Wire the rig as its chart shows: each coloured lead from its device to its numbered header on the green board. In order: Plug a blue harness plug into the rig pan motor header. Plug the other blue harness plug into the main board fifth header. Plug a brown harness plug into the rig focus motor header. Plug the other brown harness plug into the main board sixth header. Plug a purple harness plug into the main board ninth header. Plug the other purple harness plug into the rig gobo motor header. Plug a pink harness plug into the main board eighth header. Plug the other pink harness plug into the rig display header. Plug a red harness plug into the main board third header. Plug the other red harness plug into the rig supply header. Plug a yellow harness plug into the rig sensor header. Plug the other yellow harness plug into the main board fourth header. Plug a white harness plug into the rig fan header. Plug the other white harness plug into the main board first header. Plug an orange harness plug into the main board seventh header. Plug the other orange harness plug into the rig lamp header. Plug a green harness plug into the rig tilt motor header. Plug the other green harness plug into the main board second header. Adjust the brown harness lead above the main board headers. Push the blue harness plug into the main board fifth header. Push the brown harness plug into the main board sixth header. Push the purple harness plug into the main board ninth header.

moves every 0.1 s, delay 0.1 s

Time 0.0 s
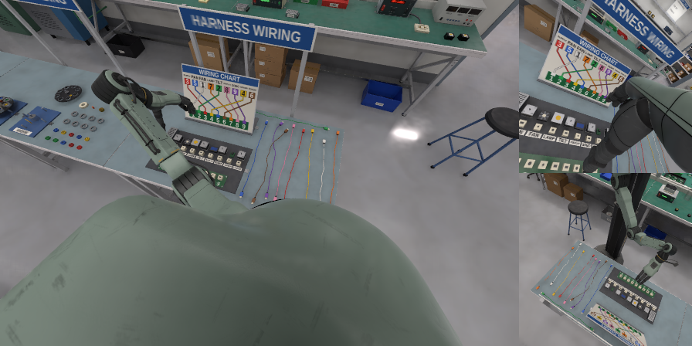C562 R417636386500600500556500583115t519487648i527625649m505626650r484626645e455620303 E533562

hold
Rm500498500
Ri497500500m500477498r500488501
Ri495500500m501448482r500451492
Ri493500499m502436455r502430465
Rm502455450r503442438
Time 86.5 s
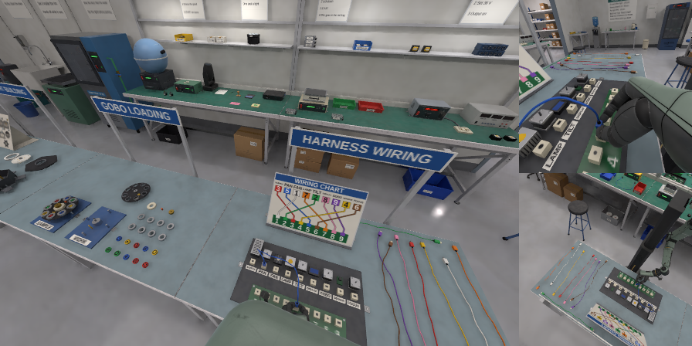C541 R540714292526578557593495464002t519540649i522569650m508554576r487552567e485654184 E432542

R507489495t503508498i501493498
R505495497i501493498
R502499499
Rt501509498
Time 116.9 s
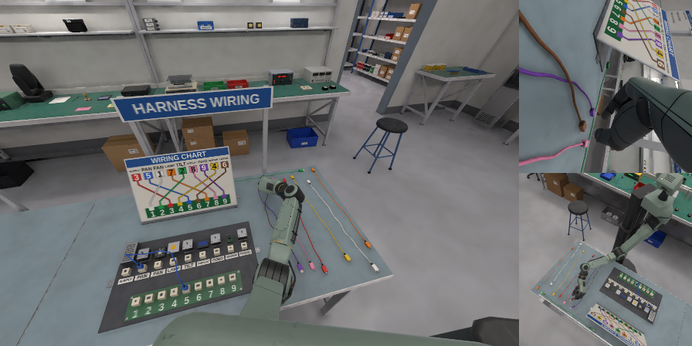C541 R517676424513557581402493520011t520535648i521577650m508552589r487549580e512640293 E415542

R503520513504499499500
R503521510504499499500
R502518504
R501512500
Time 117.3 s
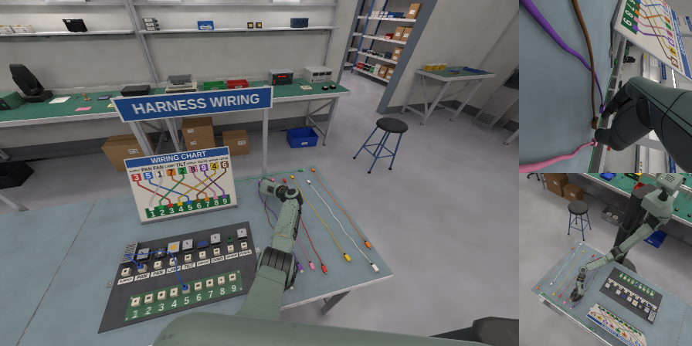C541 R518685429512553584402493518011t520535648i521577650m508552589r487549580e514634298 E415542

R500506499
hold
R500501500
Rt501499501
Rt501500501i500499500
Rt501504500i500496500
Rt501505500
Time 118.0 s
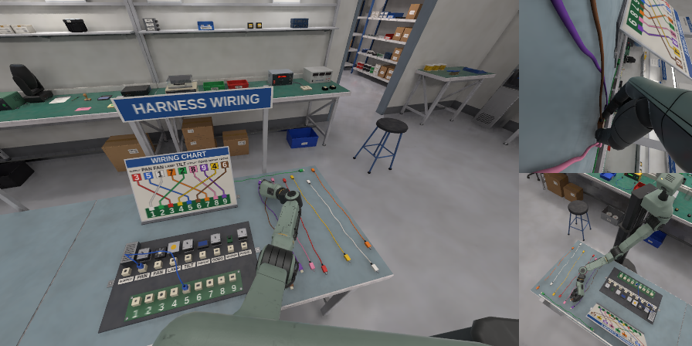C541 R518687429512553584402494519010t519536649i521577650m508552589r487549580e515632300 E415542

Rt501506500i500495500
Rt501505500i500495500
Rt501506500i500495500
Rt502504499i501497499
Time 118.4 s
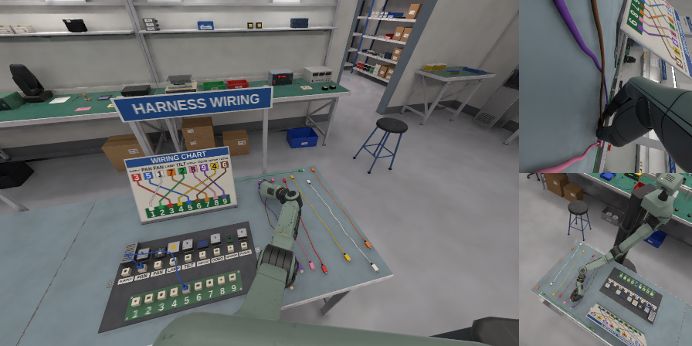C541 R518687429512553584402494519004t518539649i521572651m508552589r487549580e515632300 E415542

Rt502509497i501493497m500500498r500500498
Rt502513496i502489496m500500496r500500496
Rt502507498i501494498
Rm500500496r500500497
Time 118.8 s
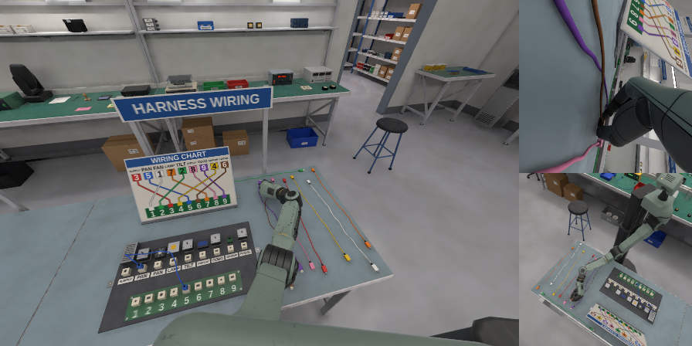C541 R518687429512553584402494519002t518541649i521571650m508552586r487549577e515632300 E415542

Rm500500496r500500497
Rm500500496r500500497
Rm500500496r500500497
Rm500500496r500501497
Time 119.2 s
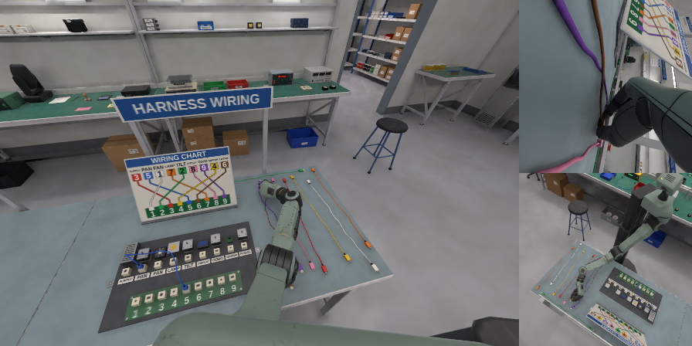C541 R518687429512553584402493518002t518541649i522571650m508553582r487549573e515632300 E415542

hold
Rm500501497r500501497
hold
hold
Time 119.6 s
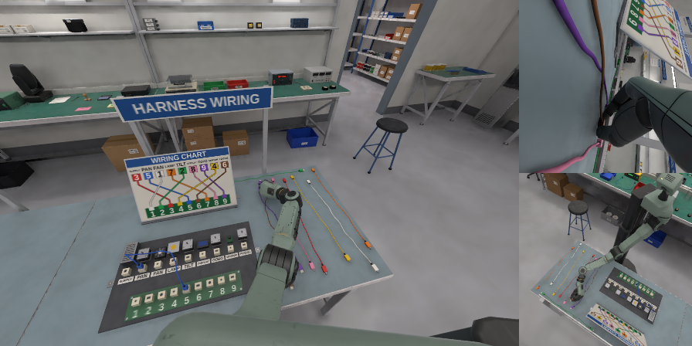C541 R518687429512553584402493518003t518541649i522571650m508553577r487550570e515632300 E415542

hold
R500489499
R499477498
R497472493499502502500
R496474488498504503500t501507498i501493498r500501499
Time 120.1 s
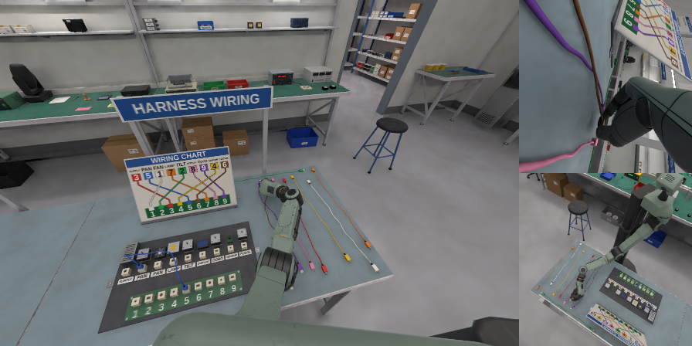C541 R518682429512553584402494518003t519541649i522571650m508554577r487550569e514635298 E415542

R495474484497505503500t501509497i501492497
R493474481496506505500t501511497i501490497m500500499
R493474480495507506500t502512496i502488496
R492474478493510507500t502514496i502487496
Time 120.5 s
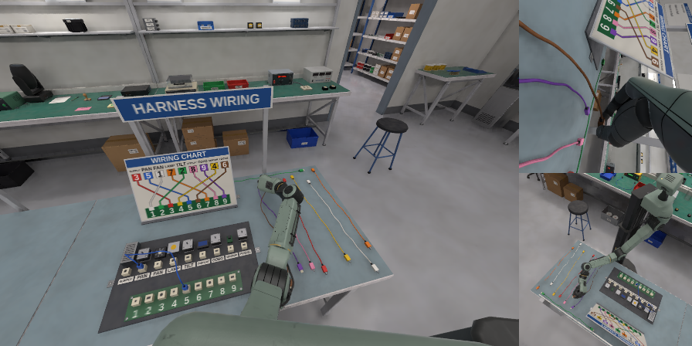C541 R516671422515558580404489526002t519541648i521571650m508554577r487551568e510643289 E415542

R491474475492512508500i502486495
R490475473491514509500t502514496
R490479473490516511500
R490483474490518512500
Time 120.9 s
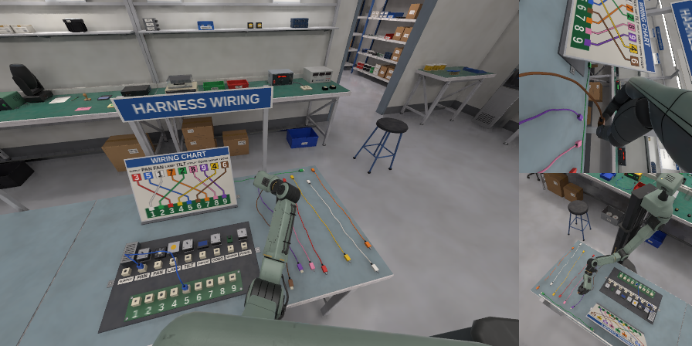C541 R512660410521569569412482544002t519541648i521571650m508554576r487551568e506649282 E415542

R491487474489520513500
R491491474489521514500
R491495473489523515500
R491498473490525516500
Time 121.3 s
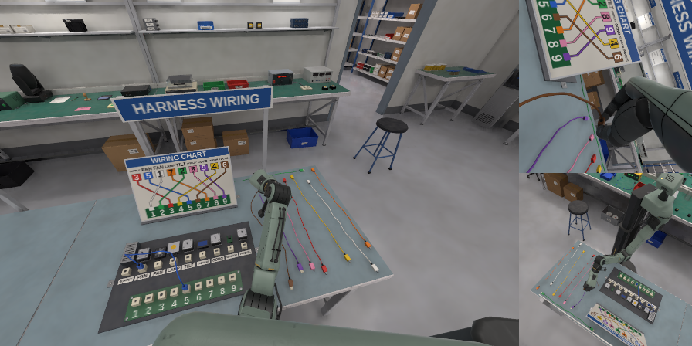C541 R508655398523583551434475571002t519541648i521571650m508554576r487551568e501653276 E415542

R491499473491526516500
R492499472493527516500
R492499472495528517500
R492500472496529517500
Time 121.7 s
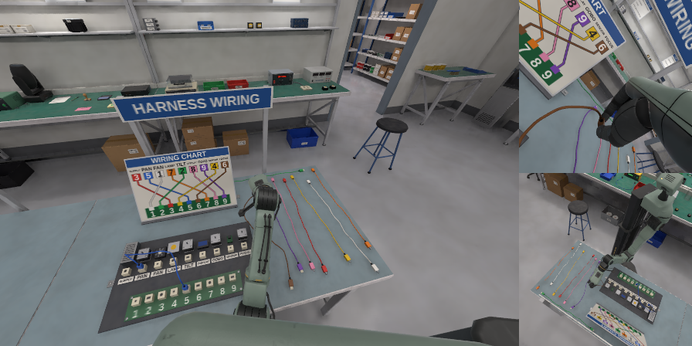C541 R504654384517593532473473593002t518541648i521571650m508554576r487551568e497657270 E415542

R492501471497530517500
R492501471499531517500
R492502470500531517500
R492503470501531517500
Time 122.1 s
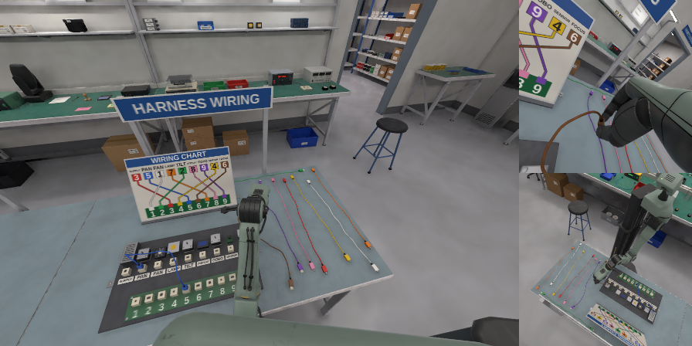C541 R500654371503597524524475594002t518541648i521571650m508554576r487551568e492661261 E415542

R492504470503531517500
R491504469504531516500
R491505468505531515500
R491507468507530514500
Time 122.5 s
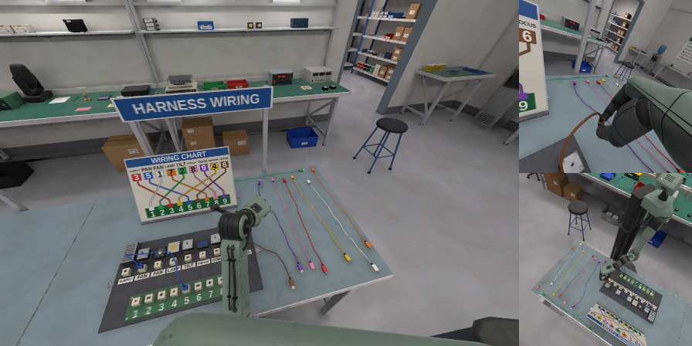C541 R496655358491594532570483570002t518541648i521571650m508554576r487551568e488664251 E415542

R490509469507529513500
R490514470507527511500
R490523472508525509500
R492528478507519506500
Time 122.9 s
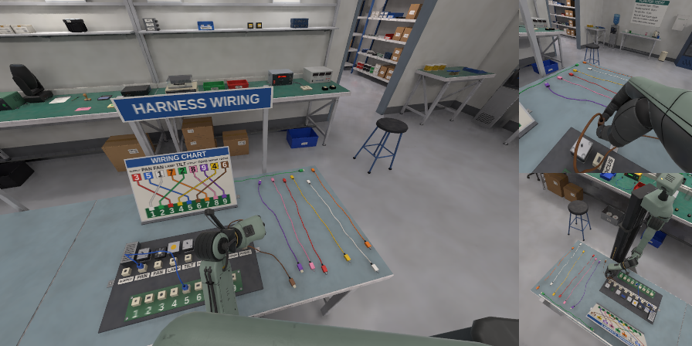C541 R492658344490587548595494531002t518541648i521571650m508554576r487551568e487666239 E415542

R496528489503510503500
R499522498t502513496i502488496r500501499
R500512501t502508498i501492498
R499504500t502507498i501494498
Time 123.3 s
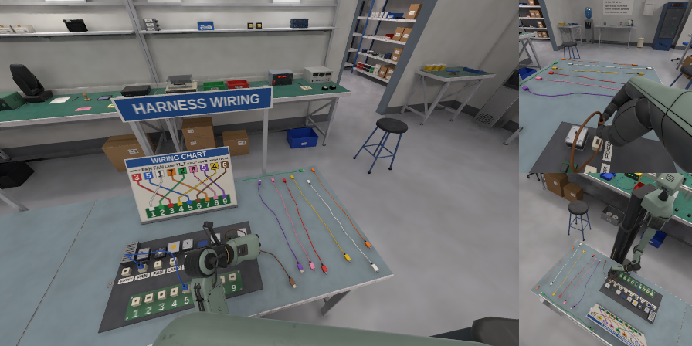C541 R491669339495583555599498513002t518541648i521571650m508554576r487551568e490666229 E415542

Rt502506499i501494499
Rr500499501
Rt501506498m500500501
hold
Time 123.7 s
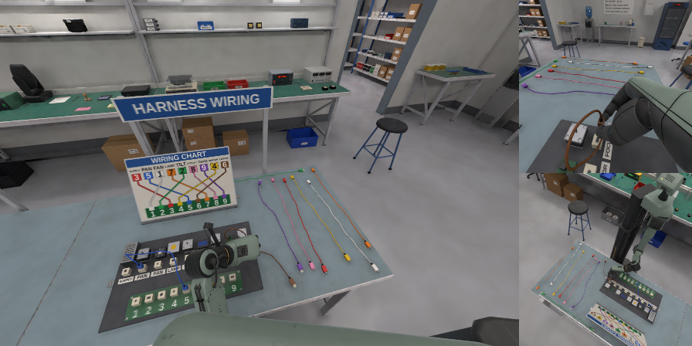C541 R490670339494583555599498513003t519541649i521572650m508554576r487552567e490666229 E415542

hold
hold
hold
hold
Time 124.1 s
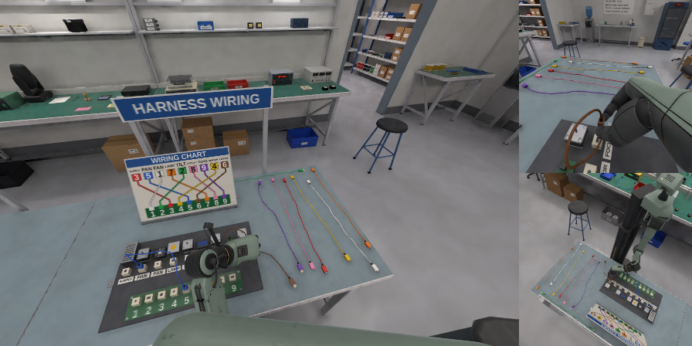C541 R490670339494584555599498513003t519541648i521571650m508554577r487551568e490666229 E415542

hold
hold
hold
R496505501501500499500t501509498i501491497
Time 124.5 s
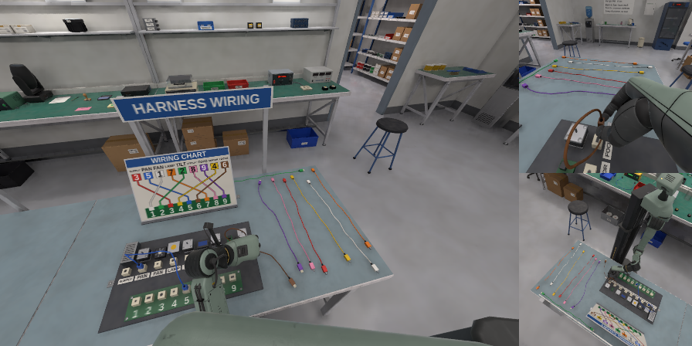C541 R490670339494584555599498513003t519541648i521571650m508554577r487551568e490666229 E415542

R491510501501500498500m500500499
R490512500501500497500t501510498i501490497
R492511500501500497500
R496508500
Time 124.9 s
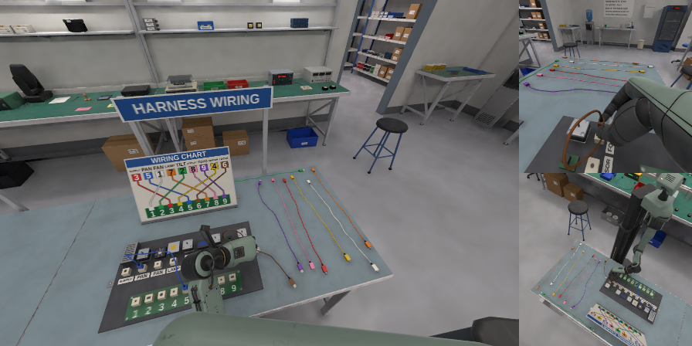C541 R488674339497583556599495513003t519541649i521571650m508554576r487551568e490666228 E415542

R500505500
hold
hold
hold
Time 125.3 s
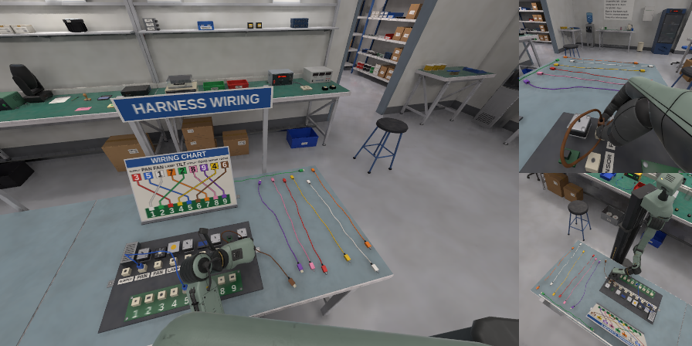C541 R487676339498583556599494513002t518541649i521571650m508554576r487551568e490666227 E415542

hold
hold
hold
hold
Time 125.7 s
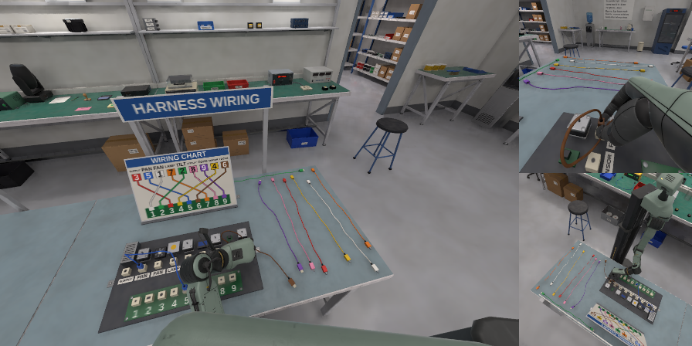C541 R487676339498583556599494513002t518541649i521571650m508554576r487551568e490666227 E415542

hold
hold
hold
hold
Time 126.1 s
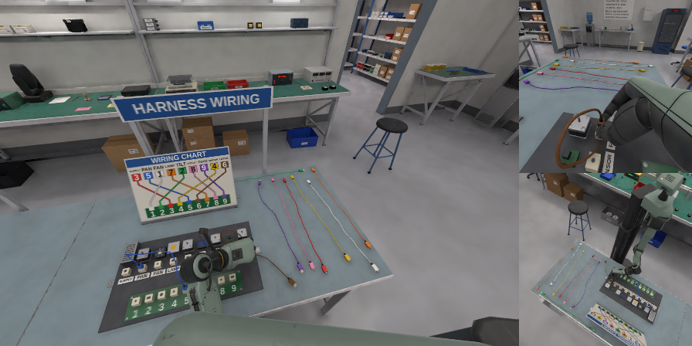C541 R487676339498583556599494513002t518541649i521571650m508554576r487551568e490666227 E415542

hold
hold
hold
hold
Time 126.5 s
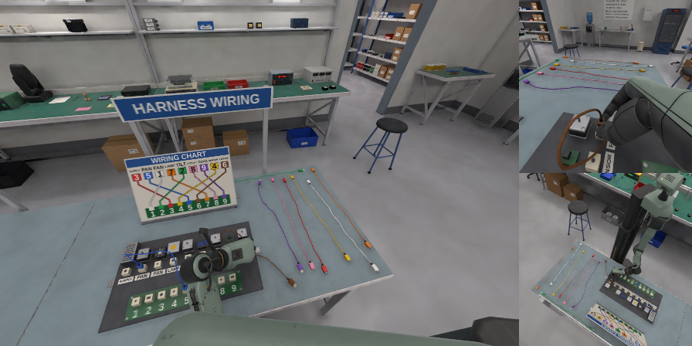C541 R487676339498583556599494513002t518541649i521571650m508554576r487551568e490666227 E415542

hold
hold
hold
hold
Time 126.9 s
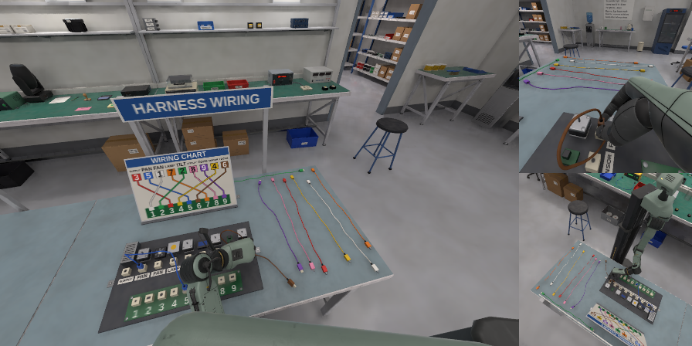C541 R487676339498583556599494513002t518541649i521571650m508554576r487551568e490666227 E415542

R500501501500500501500
R501502501500501502500
R501502501
R501502501500500501500
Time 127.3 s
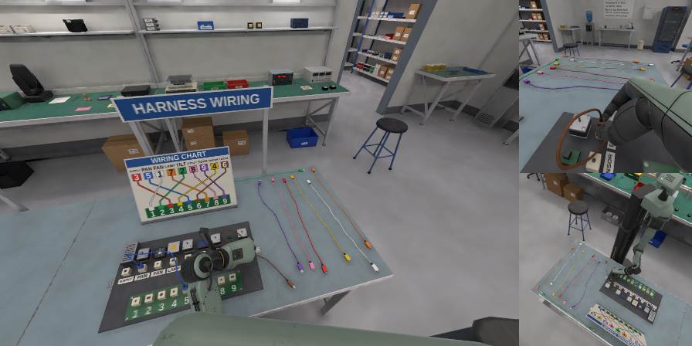C541 R487677340497583556599495512002t518541649i521571650m508554576r487551568e490666227 E415542

R501502500
R501502500
R500502500
R500503500
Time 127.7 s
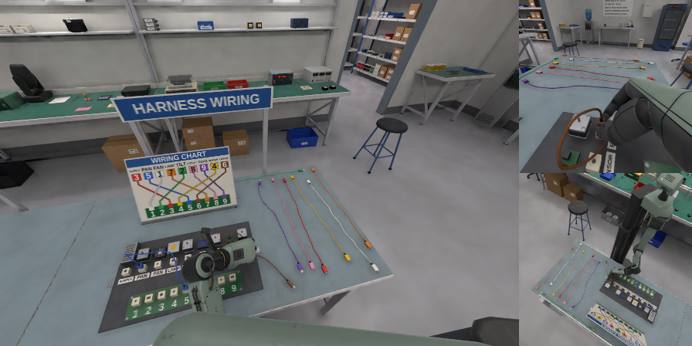C541 R487677340496583556599496512002t519541649i521571650m508554576r487551568e490666227 E415542

R499504500t501512496i502488496r500501499
R499505501t501514496i502485495
Rt501516495i503483494
Rt501518494i503481493
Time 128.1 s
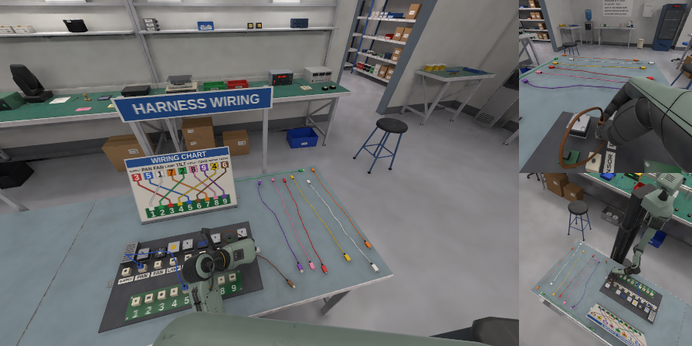C541 R487678340496582556599496512002t519542648i521571650m508554576r487552567e491666227 E415542

Rt502520493i504479492
Rt502521492i504478491
R499503501
R499501501t502520493
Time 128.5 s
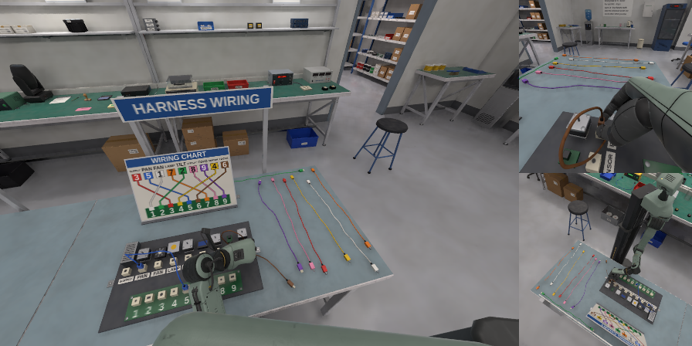C541 R487678340496582556599496512001t519542648i522571650m508554576r487552567e491666227 E415542

R499498501
R498495500
R497493499t502518494i503482493
Rt502511497i502488496
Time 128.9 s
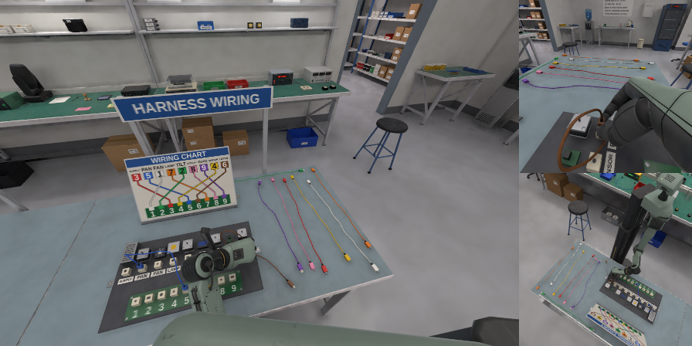C541 R487677340496583556599496512001t518542648i522570650m508554576r487552567e490666227 E415542

R500500500t502509498i501491497
R501502500
hold
hold
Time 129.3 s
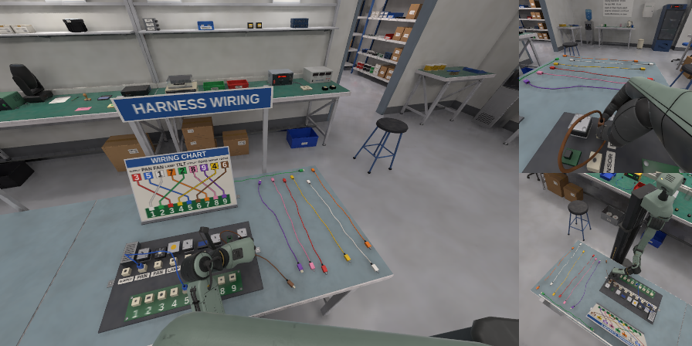C541 R487676340496583556599496512003t518541649i521570650m508554576r487552567e490666227 E415542

hold
R501500500496502504500
R502501501493504508500
R503502501495503506500t503512497i502490497
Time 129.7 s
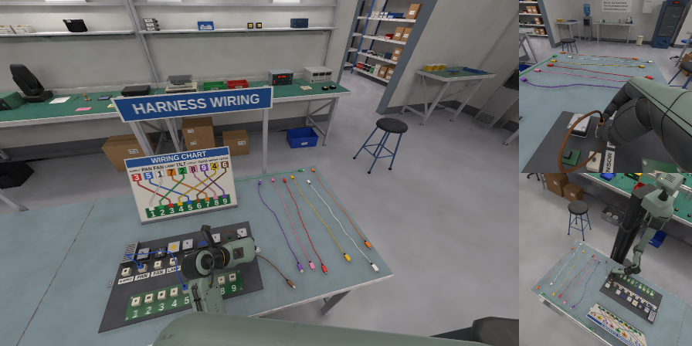C541 R487676340494585553599501510003t518541649i521571650m508554576r487552567e490666229 E415542

R502503501498501502500
R501502500t502510497i501491497
hold
R500502500
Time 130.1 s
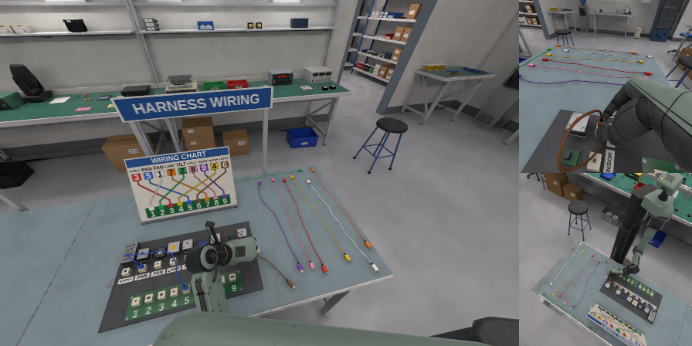C541 R487677340491586551600505509002t518541649i521571650m508554576r487552567e489666232 E415542

R500503500t502510497
R500503500
R500504500t502512496i502488496
Rt502515496i502486496
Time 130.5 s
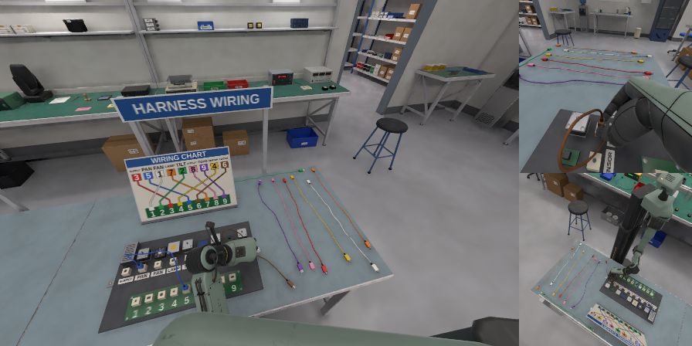C541 R487678340492586551600505509002t519541649i521571650m508554576r487552567e489666231 E415542

Rt503517495i503484495
Rt502519494i503482493
Rt503521493i504480492
Rt503525491i504476490
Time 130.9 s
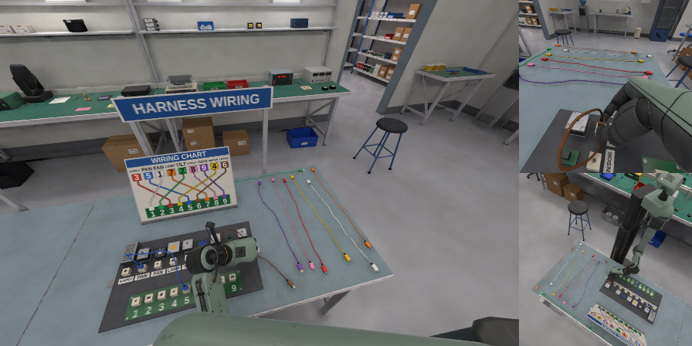C541 R487678340492586551600505508002t519541648i522570650m508554576r487552567e489666231 E415542

R499504501t504528490i504474489
R499506501t504528489i503473488
R499507501i503473488
R499508502
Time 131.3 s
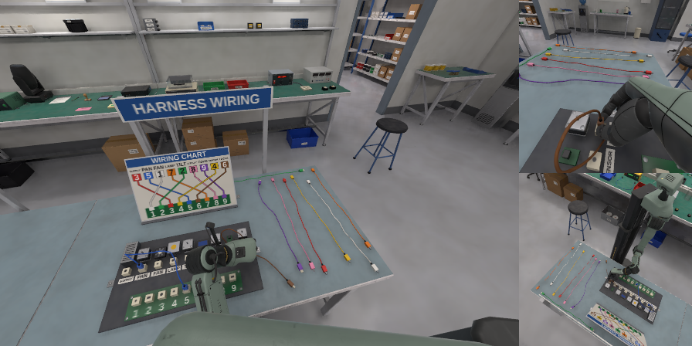C541 R487679340492586551600505508001t519542648i526570650m508554576r487552567e489666231 E415542

R499512502
R499514502
R499512502
R499510501
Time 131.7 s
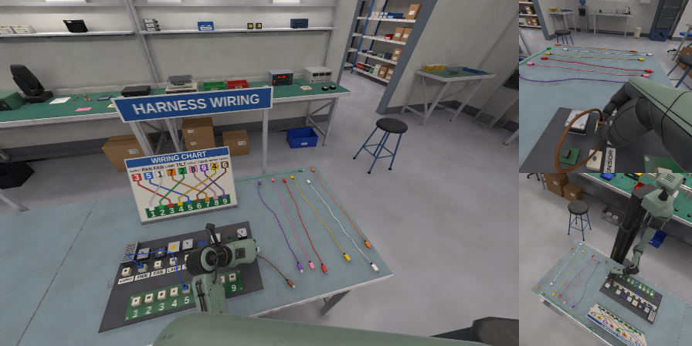C541 R487680340492585552600505508000t519542648i524570650m508554576r487552567e489666231 E415542

R499509502
R499506502
R499503501
R499501501
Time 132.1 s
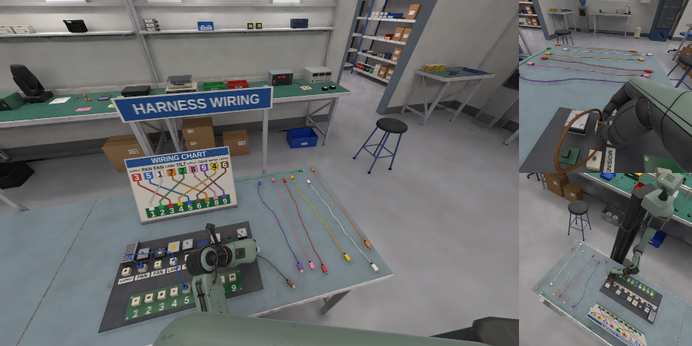C541 R487680340492585551600505508000t519542648i524570650m508554576r487552567e489666230 E415542

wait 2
Rt503521493i501479492
Rt501507498i500493498
Rt500499500i501500500
Ri501500500
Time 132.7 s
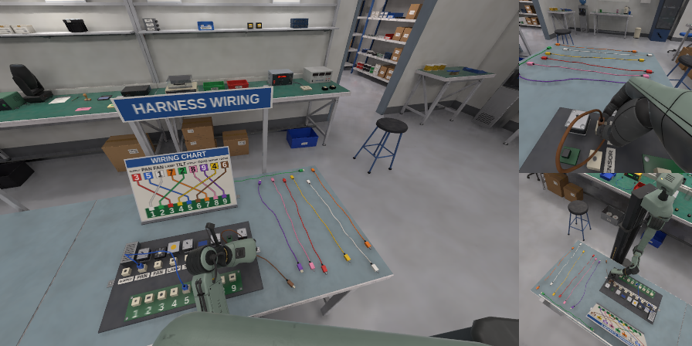C541 R487680340492586551600505508001t518542648i523571650m508554576r487552567e489666231 E415542

Rt501499500i501500500
R500501501i500500499
Rt500497500i500502499
Rt501494500i499505500m500499504r500498504
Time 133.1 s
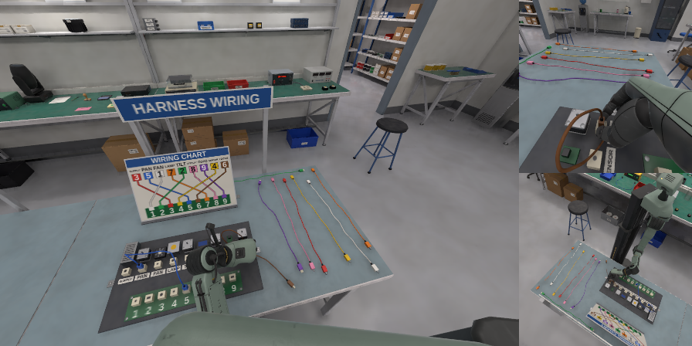C541 R487680340492586551600505509004t518540648i524573650m508554576r487552567e489666230 E415542

Ri497506500m500498508r500497507
Rt501497500i497503500m500498509r500497508
Rm500500508r500499507
Rm500501505r500499505
